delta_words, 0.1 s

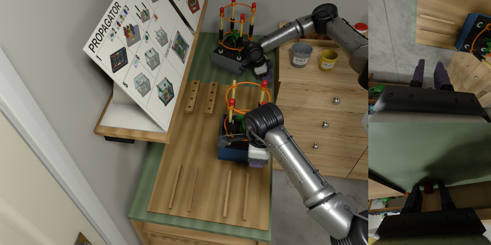R 343 1072 1141, 49 87 -10, 20 0 98, 38. L 157 768 481, 2 100 1, 19 -1 98, 24. Base. Camera 1093, -5 77 63, 100 7 0

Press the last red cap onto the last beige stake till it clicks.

R right 0 close 38 L right 0 B500500500
